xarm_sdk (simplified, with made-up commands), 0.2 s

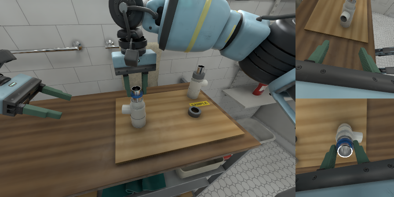R 529 -53 170, 0 0 -100, -7 100 0, 41. L 533 175 153, -1 -82 -57, -100 2 0, 73. Base. Camera 231 -20 371, 77 -18 -61, -23 -97 0
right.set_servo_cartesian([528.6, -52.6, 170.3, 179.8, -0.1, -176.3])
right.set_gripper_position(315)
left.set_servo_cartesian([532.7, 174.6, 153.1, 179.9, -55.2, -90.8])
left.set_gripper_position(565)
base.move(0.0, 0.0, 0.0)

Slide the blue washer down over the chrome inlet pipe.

right.set_servo_cartesian([528.6, -52.6, 165.3, 179.8, -0.2, -176.3])
right.set_gripper_position(269)
